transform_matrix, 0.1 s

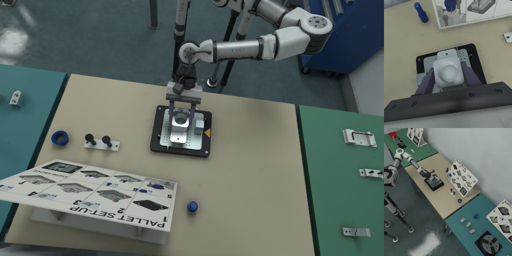R 709 -104 109, 62 0 -79, -1 -100 0, 56. Base. Camera 1048 -114 777, -42 7 -90, -8 99 11
matrix: 0.787 -0.007 0.617 0.709 -0.008 -1.000 -0.001 -0.104 0.617 -0.004 -0.787 0.109; gripper: 0.056
base: 0.000 0.000 0.000

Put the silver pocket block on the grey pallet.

matrix: 0.786 -0.007 0.619 0.708 -0.008 -1.000 -0.001 -0.104 0.619 -0.004 -0.786 0.106; gripper: 0.046
